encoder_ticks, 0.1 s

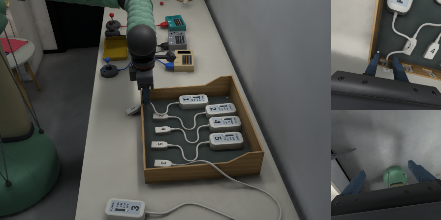R joints 103 22 -88 88 101 -97 67, 810 32 303, 0 0 -100, 0 -100 0, 110. L joints -43 69 50 106 76 -102 90, 462 802 51, -7 0 -100, 100 1 -7, 35. Torso joints 593. Camera 1351 812 716, -77 4 -63, 8 100 -3
3217,2303,1043,3053,3201,950,2806,110,1554,2836,2617,3254,2917,887,3072,35,593

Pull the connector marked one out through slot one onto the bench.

3217,2303,1043,3052,3201,950,2806,110,1565,2836,2638,3266,2923,859,3079,50,593
